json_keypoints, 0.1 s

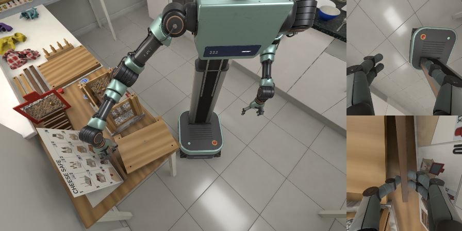R 418 -603 846, -1 1 -100, 59 -81 -2, 11, tips 0 -14 145, 12 14 146, -12 14 146. L 111 289 711, 0 0 -100, 0 -100 0, 90, tips 0 54 145, 12 -53 147, -12 -53 147. Base. Camera 719 -249 1734, -51 -1 -86, 2 100 -2
{"right": {"points": [419.3, -604.5, 966.1, 408.8, -590.3, 846.4, 427.1, -615.3, 845.8], "thumb": [0.0, -14.5, 144.7], "index": [11.5, 13.7, 146.4], "middle": [-11.5, 13.6, 146.2]}, "left": {"points": [111.3, 288.2, 831.3, 111.4, 233.5, 711.2, 111.3, 343.6, 711.5], "thumb": [0.0, 54.2, 145.3], "index": [11.5, -53.0, 147.0], "middle": [-11.5, -53.0, 147.0]}, "base": [0.0, 0.0, 0.000]}

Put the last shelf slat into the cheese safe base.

{"right": {"points": [417.8, -603.0, 970.8, 410.6, -593.2, 851.0, 422.4, -609.3, 850.6], "thumb": [0.0, -6.8, 142.2], "index": [11.5, 8.5, 144.6], "middle": [-11.5, 7.6, 144.2]}, "left": {"points": [111.2, 288.6, 831.2, 111.3, 233.8, 711.1, 111.2, 343.8, 711.3], "thumb": [0.0, 54.1, 146.1], "index": [11.5, -53.3, 146.9], "middle": [-11.5, -53.3, 146.9]}}
